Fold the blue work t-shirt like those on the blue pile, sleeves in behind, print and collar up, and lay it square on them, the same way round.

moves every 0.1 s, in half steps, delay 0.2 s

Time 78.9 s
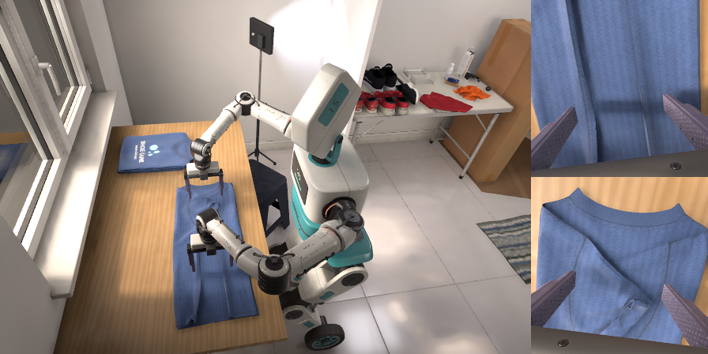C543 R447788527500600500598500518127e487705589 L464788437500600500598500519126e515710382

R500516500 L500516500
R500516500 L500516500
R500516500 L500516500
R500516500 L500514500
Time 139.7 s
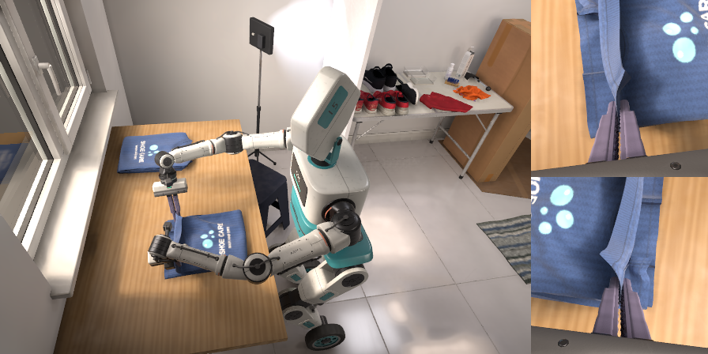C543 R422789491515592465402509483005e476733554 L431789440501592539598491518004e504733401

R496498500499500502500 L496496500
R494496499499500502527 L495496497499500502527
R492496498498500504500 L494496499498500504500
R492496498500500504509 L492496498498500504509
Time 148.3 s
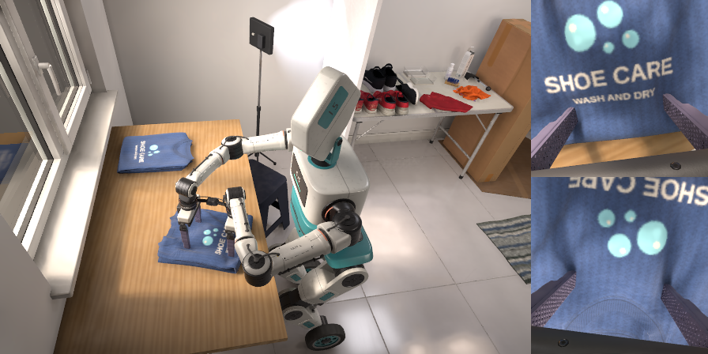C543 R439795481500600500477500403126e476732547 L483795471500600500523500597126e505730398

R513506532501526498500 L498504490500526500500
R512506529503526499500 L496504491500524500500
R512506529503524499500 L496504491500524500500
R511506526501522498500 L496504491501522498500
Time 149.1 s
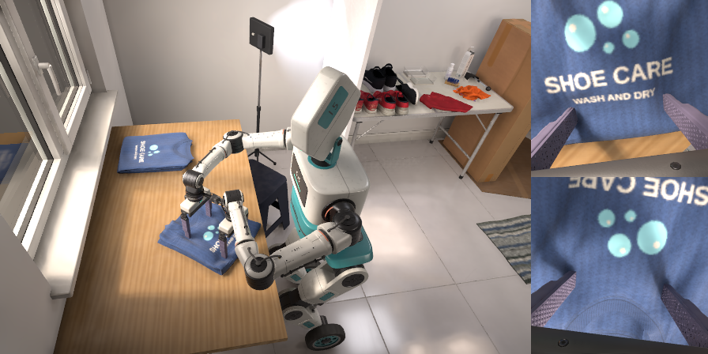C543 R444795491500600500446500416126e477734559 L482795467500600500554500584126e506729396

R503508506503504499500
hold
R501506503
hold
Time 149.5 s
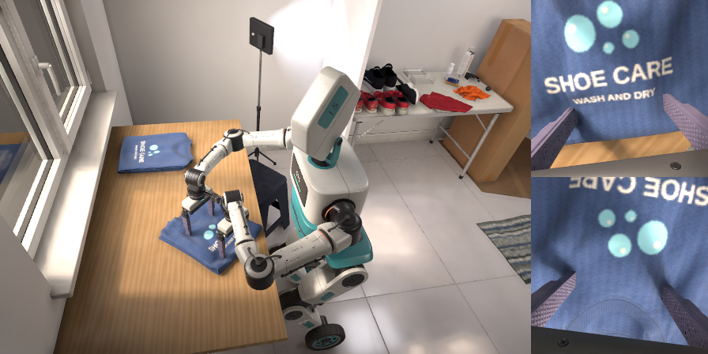C543 R445795492500600500442500419126e477734560 L482795467500600500558500581126e506729396

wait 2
R503506508501506498500 L497504496500506500500
R506506514501512498500 L494504495500512500500
R507506517501514498500 L492504494500514500500
R507506517500516500500 L490504493501516498500
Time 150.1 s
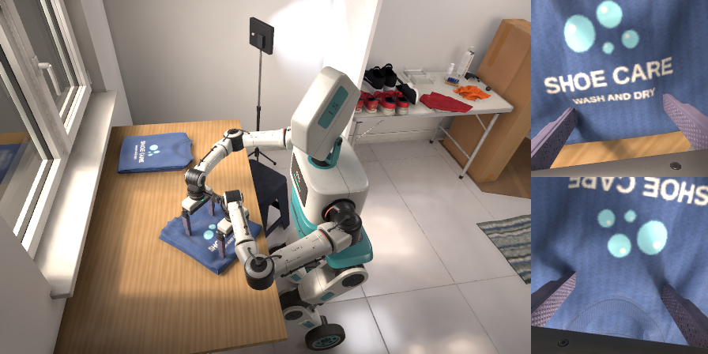C543 R445795493500600500440500420126e477734562 L481795467500600500561500580126e506729395

R509506518500518500500 L489504494501516498500
R509506518501518498500 L489504494498518499500
R509506518501518498500 L488504493498518499500
R510506519503520499500 L488504493500518500500
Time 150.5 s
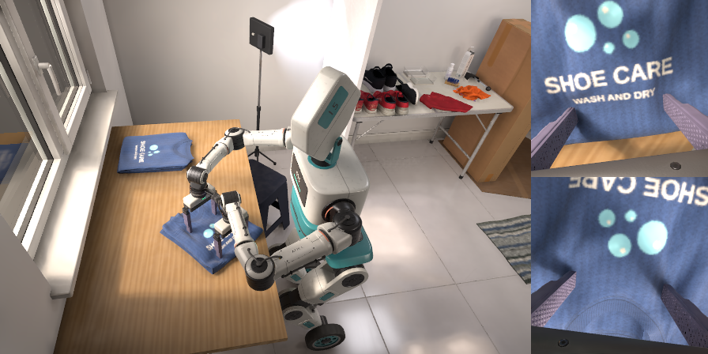C543 R447795496500600499431499428126e478735565 L479795466500600501569499572126e506729395

R512506520503522499500 L485504494500520500500
R512506520501522498500 L485504494500522500500
R512506520501522498500 L485504494500522500500e498494504
R515506519501522498500 L484504496500522500500e498494504
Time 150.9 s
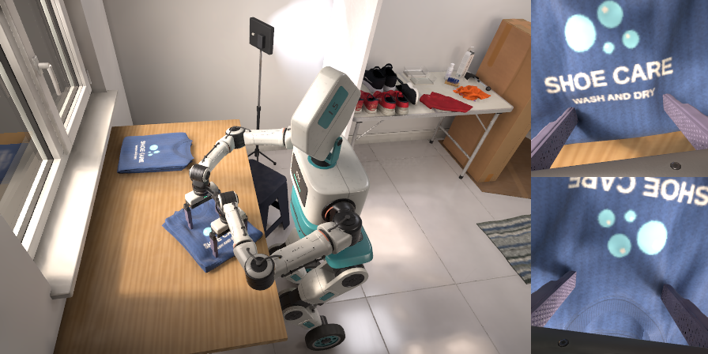C543 R449795500500600500421500438126e479736569 L477795465500600500579500562126e506728396

R515508519501522498500 L484504496500522500500e497498505
R515506519501524498500 L481506497500524500500e498500504
R517506520501526498500 L480504499500524500500e497500505
R518506518501524498500 L480504499500524500500e496500507
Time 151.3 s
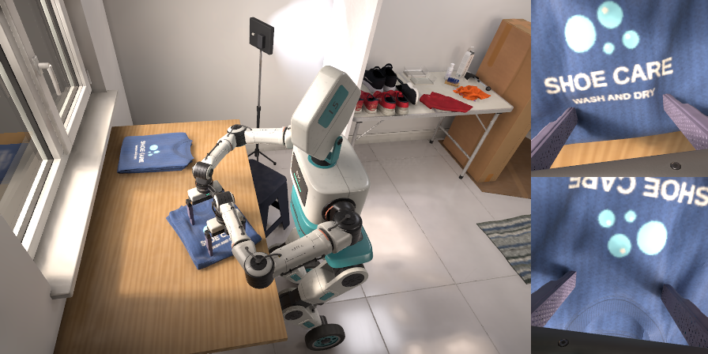C543 R452795503500600499412500452126e480736573 L473795464500600500588500548126e505727396

R518506518501524498500 L480504499500526500500e496500507
R518506516501526498500 L479504500500526500500e496498507
R520506517501526498500 L478504502500526500500e495498509
R521506516501526498500 L478504502500526500500e493500512
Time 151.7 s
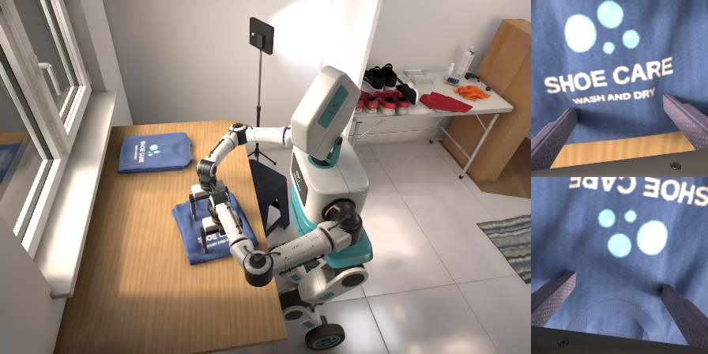C543 R455795506500600499405500468126e482737577 L469795464500600500595500531126e504727398

R519506515501528498500 L478504504500526500500e493498514
R520506513501528498500 L478504504500526500500
R523506512501528498500 L477504506500528500500
R523506512501528498500 L477504506500528500500
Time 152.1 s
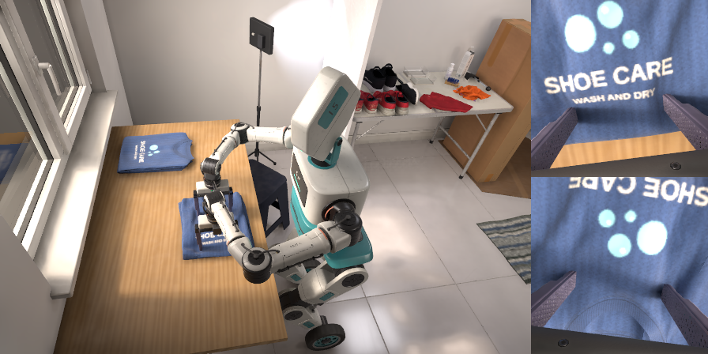C543 R459795509500600499401500487126e483738580 L465795465500600500599500513126e503726401

R521506511501528498500 L476504508500528500500
R522506509501528498500 L475504509500528500500
R522506509501528498500 L476504512500528500500
R520506508501528498500 L477504510500528500500
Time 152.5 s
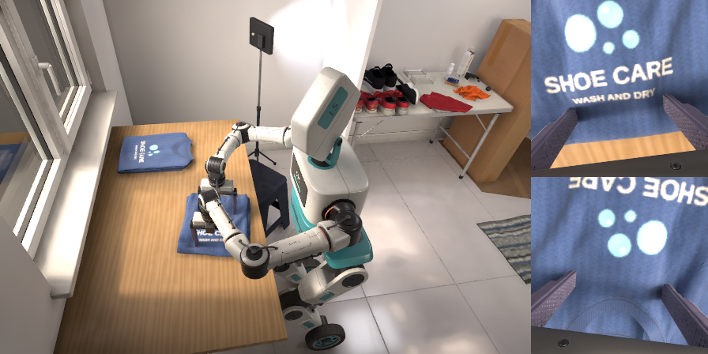C543 R463795511500600499400500508126e485739583 L460795466501600500600499492126e501726405

R521506507501528498500 L477504513500528500500
R522506505501528498500 L477504513500528500500
R525506504501528498500 L480504517500528500500
R525506504501528498500e503498506 L482504518500526500500
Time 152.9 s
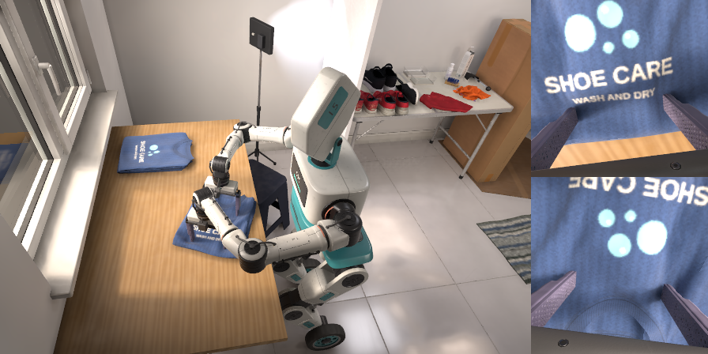C543 R467795512499600499404500528126e486741585 L455795469501600500596499472126e500726410

R525506504501528498500e503498504 L482504518500526500500
R524506501501528498500 L484504518499528502500
R525506500501526498500 L485504519499528502500
R527506501501526498500 L489504521500528500500
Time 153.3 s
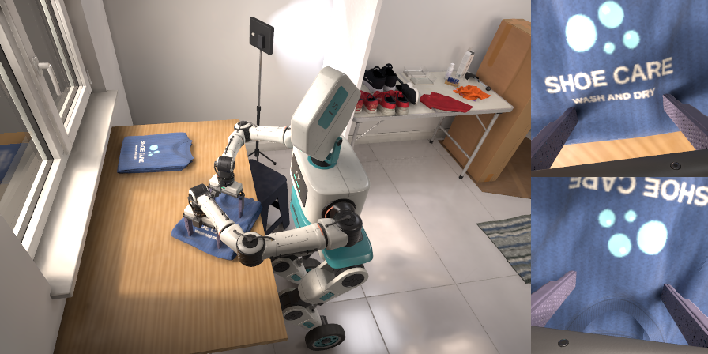C543 R472795512499600499411500546126e487741586 L451795473501600500589499454126e498726415

R527506501501528498500 L489504521500526500500
R528506499501528498503 L491504522500526500500
R526506498501526498500 L492504523500526500500
R526506498501524498500 L496504525500526500500
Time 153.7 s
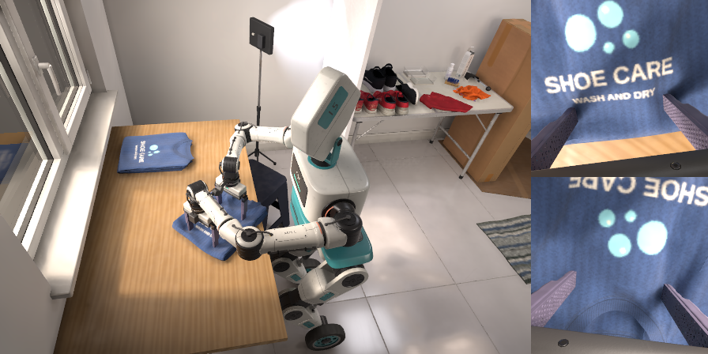C543 R477795512499600500422500563126e487742585 L449795477500600500578500437126e497726421

R526506498501524498500e498496499 L498504526500526500500
R527506496501524498500e495486504 L499504524500526500500
R527506496499524497500e498492499 L499504524500524500500
R527506496499524497500e500502496 L500504525500524500500
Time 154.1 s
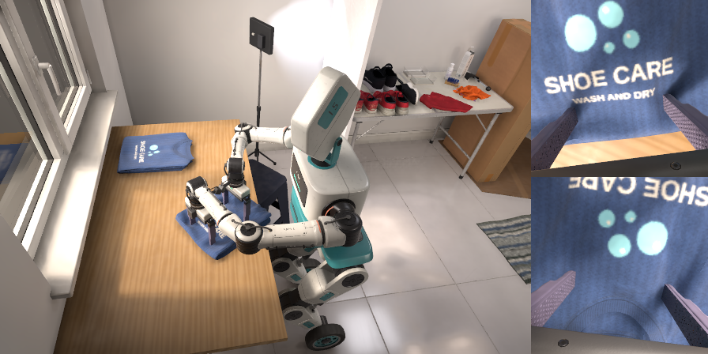C543 R482795511499600500435500576128e487741585 L448795482500600500565500424126e497726426

R524506497501524498500 L502504526500524500500
R525506495501522498500 L505504525500522500500
R525506495501522498500 L505504525500522500500
R525506495501520498500 L507504526500522500500
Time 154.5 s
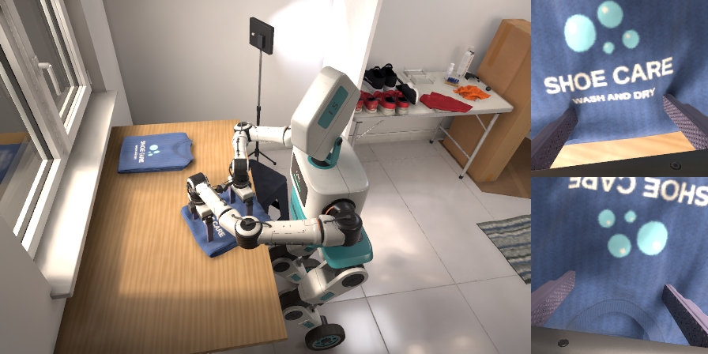C543 R487795510499600500449500586128e486741584 L448795487500600500551500414126e497725431

R524506497501520498500e496496495 L508504524501520498500
R522506496499520497500e494484499 L509504523501520498500
R522506496499518497500e495490497 L509504523500518500500e502494517
R522504498501518498500 L510504523500518500500
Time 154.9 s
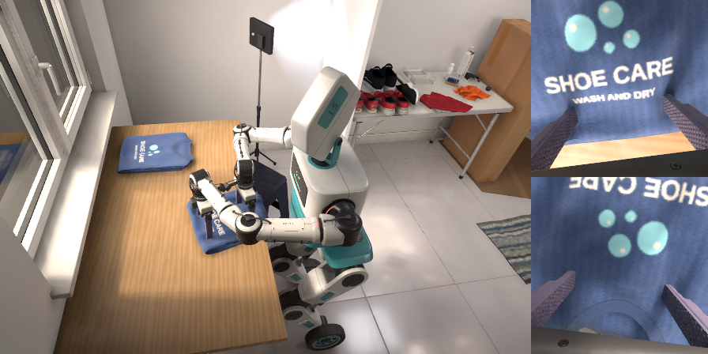C543 R491795509499600500463500593128e485740583 L450795492500600500537500407126e497726434

R520506497501516498500 L511504522500518500500
R518506496501516498500 L511504522500516500500
R518506496500514500500 L511504522500514500500
R517506498498512499500 L510504519501514498500
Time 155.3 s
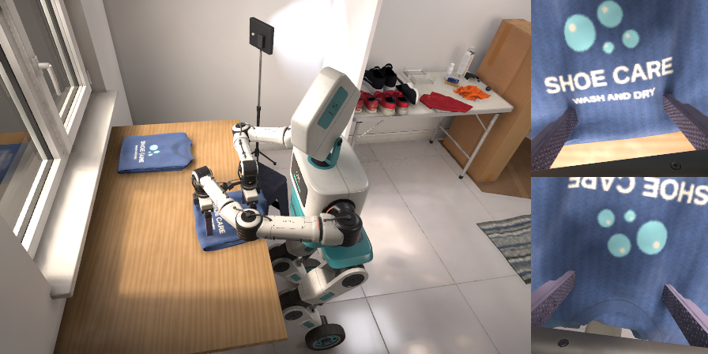C543 R495795508499600500475500597128e484740581 L452795496500600500525500403126e497725437

R512506499499508497500
R507506499
hold
hold
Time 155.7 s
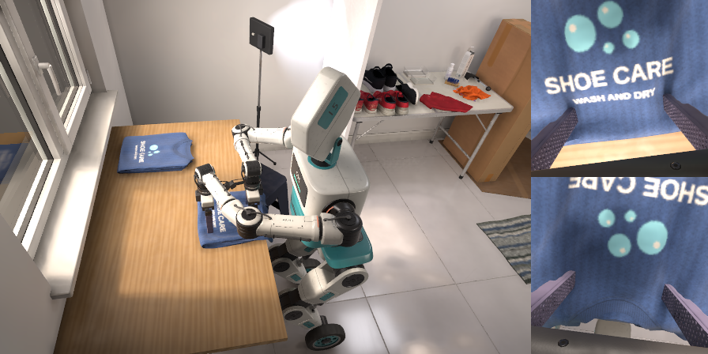C543 R497795507499600499482500598128e484741581 L453795499500600500518500402126e497725438

hold
hold
hold
hold
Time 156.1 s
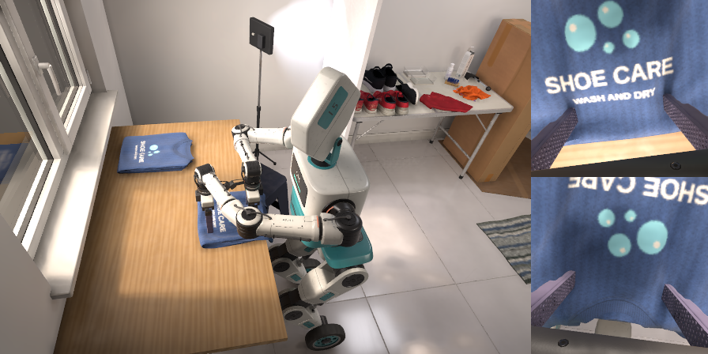C543 R497795507499600499482500598128e484741580 L453795499500600500518500402126e497725439

hold
hold
R503490499e495480497 L501490503
R503476499e490464497 L501474503
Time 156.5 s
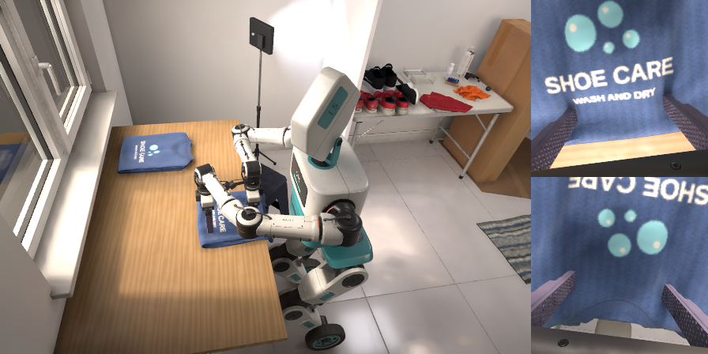C543 R497795507499600499482500598128e484741580 L453795499500600500518500402126e497725438

R502468501e492466498 L502466501
R501464503e494468499 L502464501
R500464500e493466496 L500464500
R500468500e494460499 L500466500
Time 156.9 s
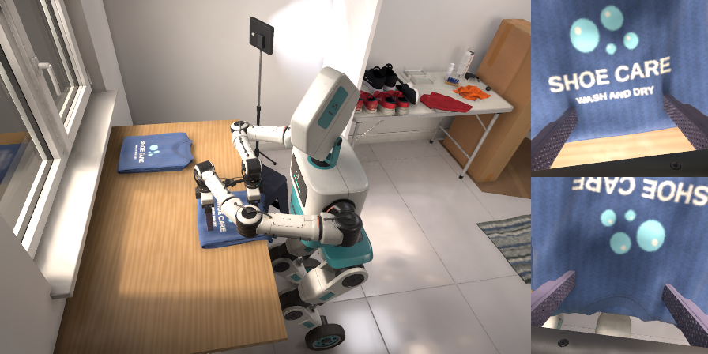C543 R498790507500600499482501598128e482734580 L454789499500600500518500402126e497721438

R498472499500496500500e495464502 L499472497500496500500
R497478501499492502497 L498478499502492501500
R495480502499486502500 L498482495504486502500
R492480503498480504495 L499482488504480502497
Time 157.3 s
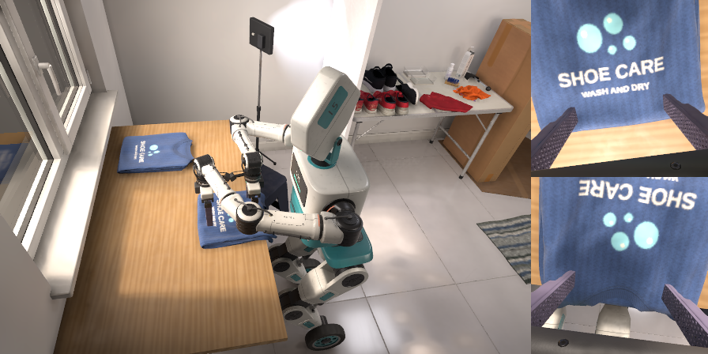C543 R498783507499600499480501598128e481727580 L453782499500600500520500402126e497718438

R487482502498478504500 L499482481504478502500
R486484504498478504500 L499482477504478500500
R482484504498478504500 L499484472506478501500
R478486507498478504496 L499486468506478501496
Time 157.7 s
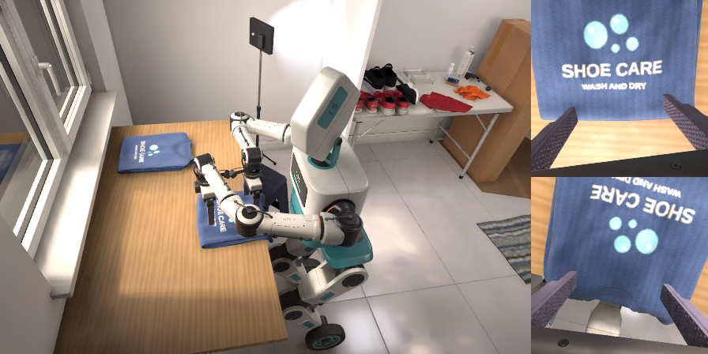C543 R496779508497600498466501594123e482725582 L453778496498600503534503406126e497717432

R476486508498478504500 L498486461506478501500
R474486507498478504500 L499486459504478502500
R471486507497478505500 L499486454504478502500e508492450
R469488508497478505495 L500488453504478500495e511492449
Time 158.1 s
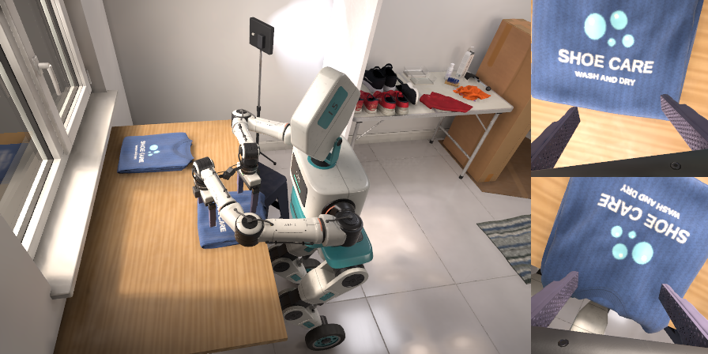C543 R490775509495600495449502586119e484724586 L453775488496600507551509414119e497717421

R467490507498478504500e509498514 L501490451506476501500
R468490506500476504500e507492513 L499490450506476501500
R467490503499476506500 L501490451506478501500
R467494503498476504496 L502494454504478500496
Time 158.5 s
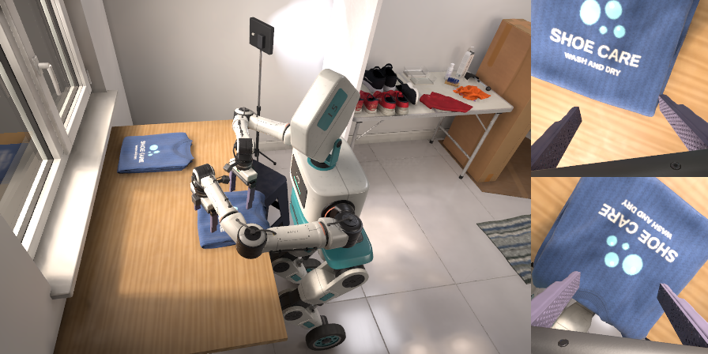C543 R484772511493600493436502577114e485723589 L452772478493599510564512424114e500715409

R467494503498476504500 L503494456504476502500
R468494501496476507500 L504494457505476503500
R467494498498476512500 L505494460509478505500
R465494498498476517500 L503494463511480508500
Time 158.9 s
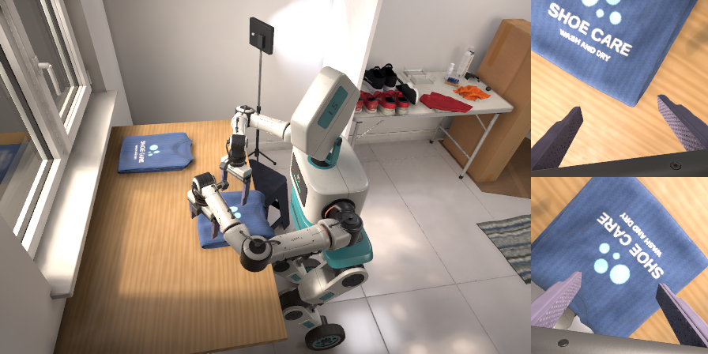C543 R477771512492599490423500564110e487723592 L453771468489599513576516437110e504715398

R464496495498474521500 L502496465512480511500
R464496495498474521496 L502496465511478510496
R463496497498474521500 L504496466511480510500
R462494496496474520500 L502494465511480510495
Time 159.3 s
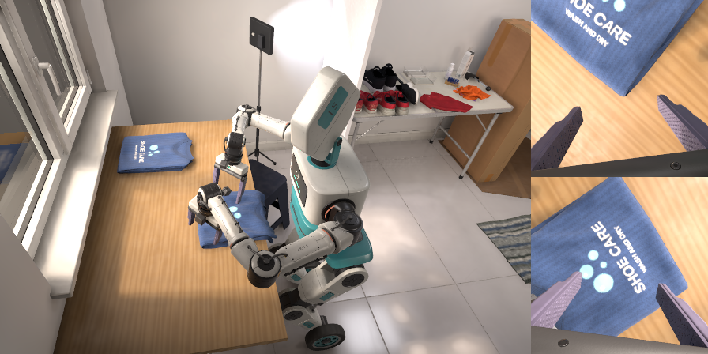C543 R469770511481597485413490548110e488723594 L454769460480596519583527452110e511718386

R461494493496474520500 L502494465512480511500
R460496495497476519496 L505496464511480510500
R461496493497476519500 L505498464511482510500
R461496493499476520500 L504496466511482510500
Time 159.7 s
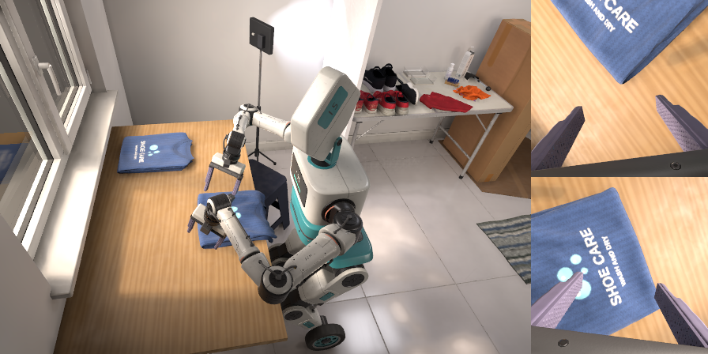C543 R461769510470593478407477530105e491725597 L454768452469592523587537468105e520720376

R461494493499476520500 L504496466511482510500
R461496493497478519500 L505496469511482510497
R461496493498478517500 L505496469509482509500
R463496492498478517497 L505496469509482509500
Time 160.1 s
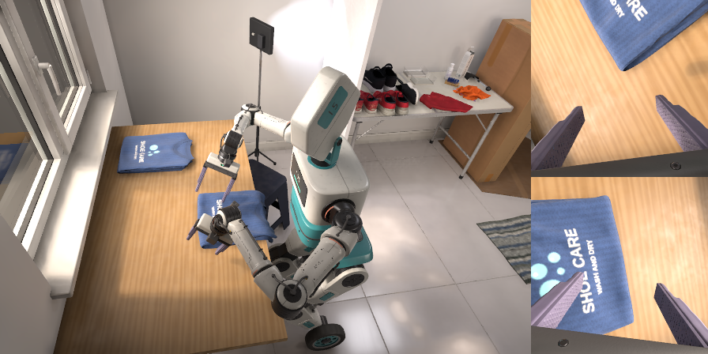C543 R452768508462588471408464513105e493726600 L455767445458587525587546484105e529723368

R463496492496480516500 L505498469509484509500
R463496492496480516500 L506498471510484507500
R464496490498480517496 L506498471510484507500
R466498491498482517500 L506498471509486509500
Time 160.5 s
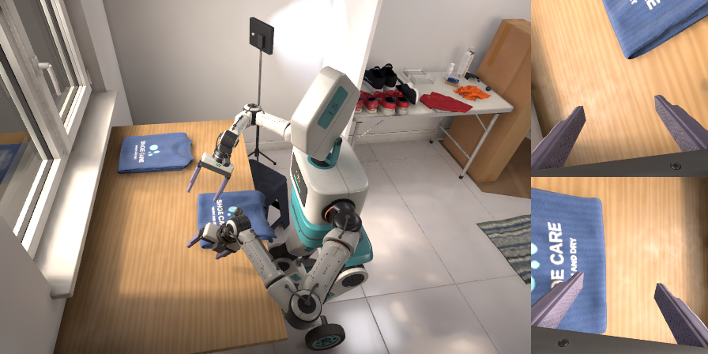C543 R443767506456581462412452498102e495727602 L457766437448582525584554500102e538724363

R468498492497482514500e506500505 L505498473507486508500
R471498494498484512500e507500508 L506498476508488506497
R481498497498490508500e504500505 L503498486504492505500
hold
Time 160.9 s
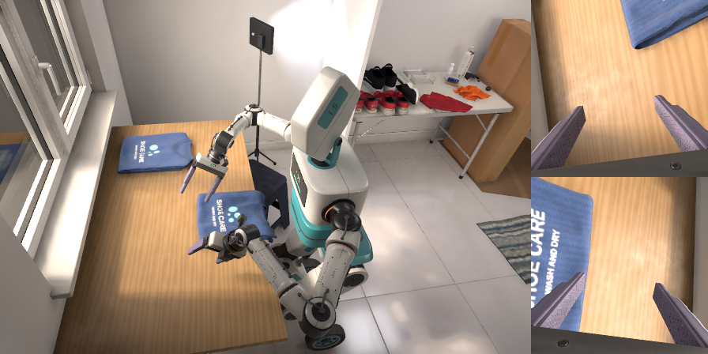C543 R436766505454576455419443488101e497728603 L458766432441577524581558511102e547725359

hold
hold
hold
hold
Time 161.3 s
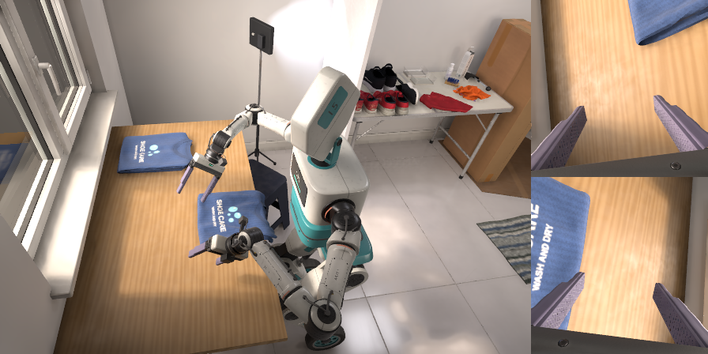C543 R435766504453575453420441486101e497728604 L458766431440576524580559514099e547725359

B497500498
B490500493
B479500486
B467501479
B456501472
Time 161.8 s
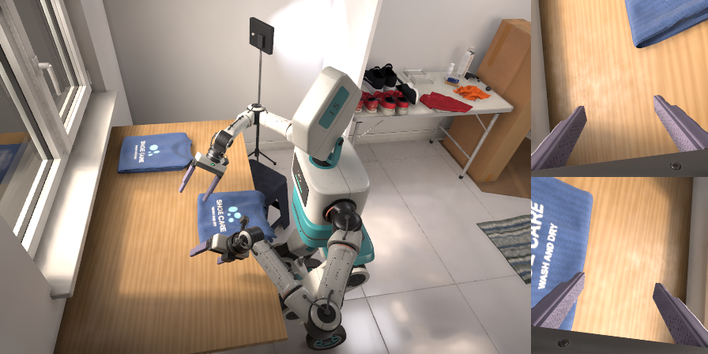C543 R441766510452575455420442488101e504728606 L462766436441576526580559512099e549725360

R502498501 B448501467
B442502462
B438503459
B435503457
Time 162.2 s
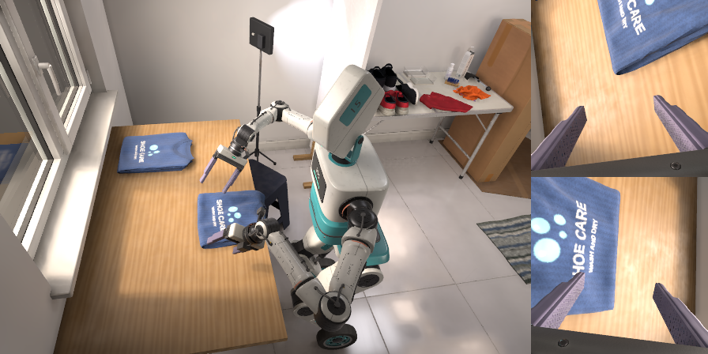C543 R463766525448575459419441495101e537728616 L477766449443576531581559504099e557725366

R502500501 L500500500 B435502457
B436502458
B440502461
B446502465
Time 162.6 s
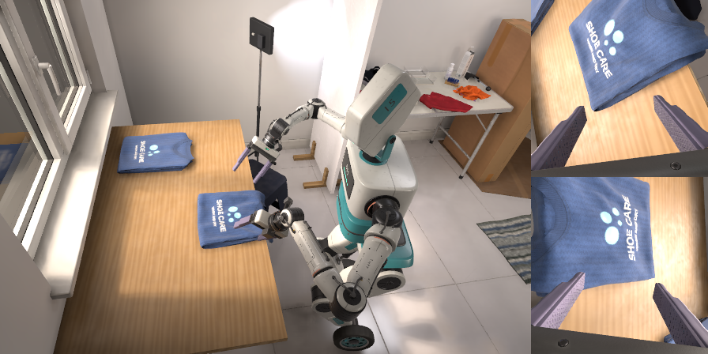C543 R497766543443575466419441506101e582728623 L501766466447576538581559494099e569725373

R498500499 B453502469
B462501475
B472501481
R496502498 L499502497 B483500489
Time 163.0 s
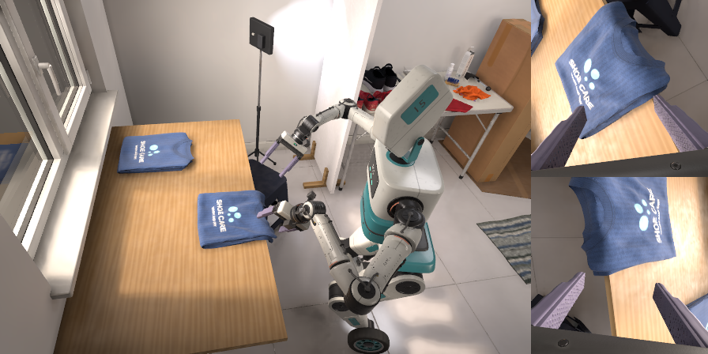C543 R523766552440575472420441514101e615728625 L520766475451576543580559486099e579725377

hold
hold
hold
hold
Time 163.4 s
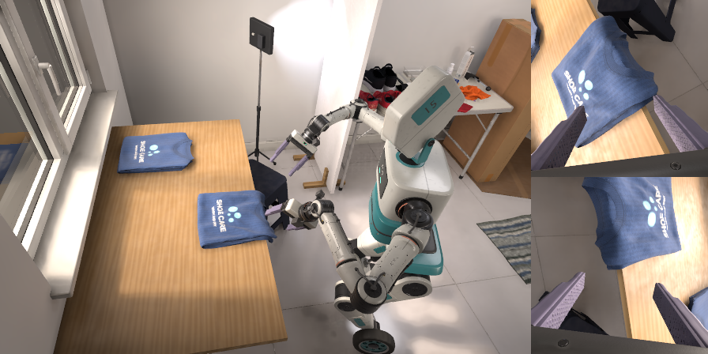C543 R528766554439575473421441515101e622728624 L523766477452576544579559485099e581725377

hold
hold
R500502500 L501502498
R501510498504498505500 L507510495503498504500
R502520496507496508500 L516518490508494506500
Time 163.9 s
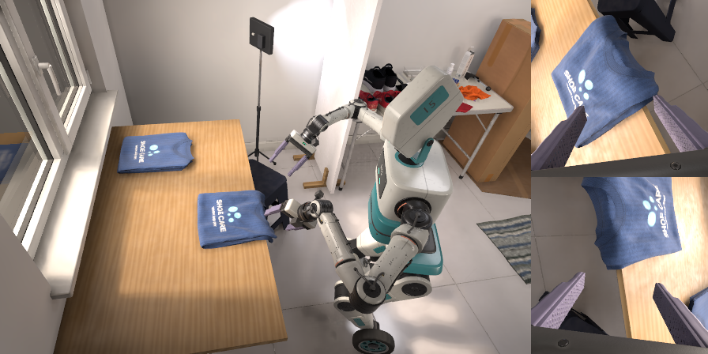C543 R528766554440575473420441515101e621728624 L523766477452576544579559485099e581725377

R503524495511494510500 L523524487511494508500
R503526495512494511500 L524526485511494510500
R503528495512494511500 L524528485511492510500
R503532495512492511500 L523528487512492511500
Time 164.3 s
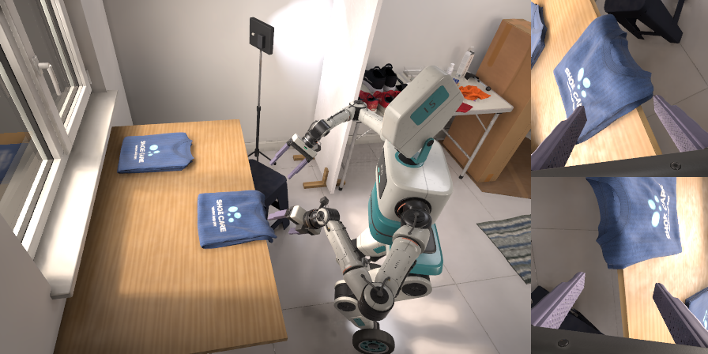C543 R528771553435572476424435508101e622731624 L528771474446570547576564492099e589727372

R503532495513492514500 L522530489514492512500
R501532494515492515500 L521530491514492512500
R502534492515492515500 L518532491514492512500
R500534491514494516500 L514532496513492514503
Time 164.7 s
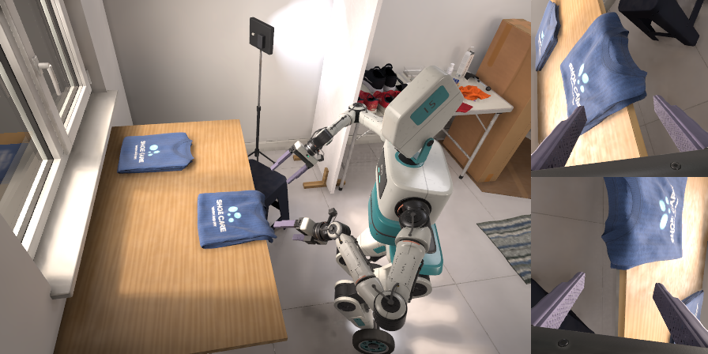C543 R529778552430568479431428496101e623734624 L532777471437560549570571504099e598730367

R498534490507496517500 L512532499507494517500
R498534487500498521504 L510532503500498521505
R499534488498500521500 L506534505497500523500
R500534487495500522506 L504534505496500525500
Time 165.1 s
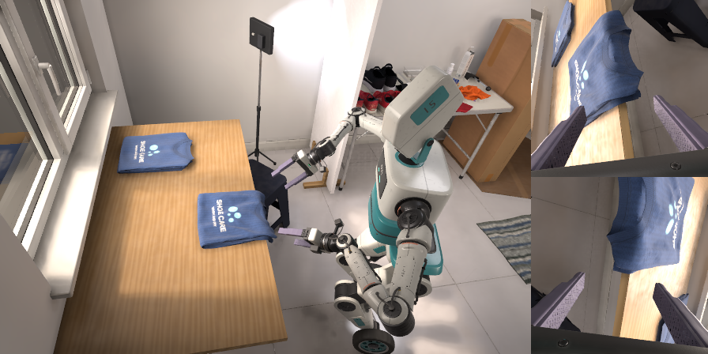C543 R529786550422559481442419490101e625741623 L535785471428549550561579511104e601735366

R498532486495500522500 L503532506494500524500
R498530486497500523508 L503530508493500526505
R498528487497500523500 L501528507495500527500
R499524488497500523506 L502526505496500525500
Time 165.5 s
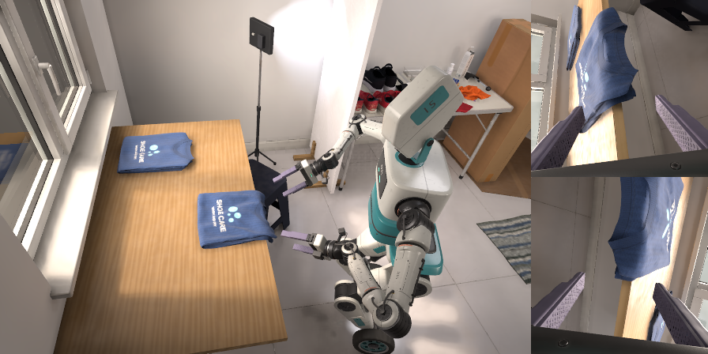C543 R529793546413545479456411492104e630751621 L536792473420537548545589508109e601744369

R500520491495500522500 L499522506497500523500
R498518490495500522500 L496520507495500522503e495532518
R497516489498500521500e516538479 L496516507495500522500
R494512490498500521503 L494512508495500522500
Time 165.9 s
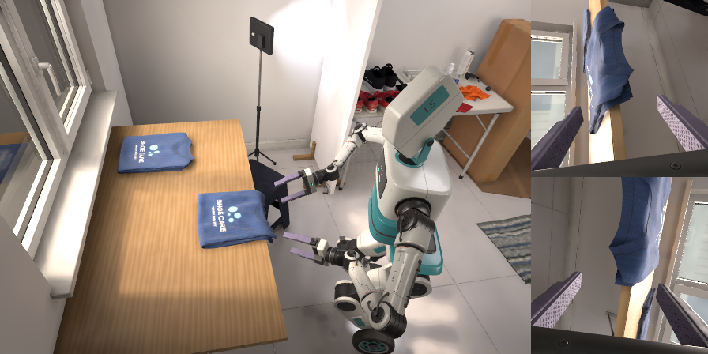C543 R528798544407529478471404495110e636762617 L536798474415523547529596505112e601753373

R493510492496500520500 L494512508496500520500
R493508492496500520500 L494512508497500519500
R490506493497500519500 L492510507498500517500
R490504493498500517500 L491508509496500516503
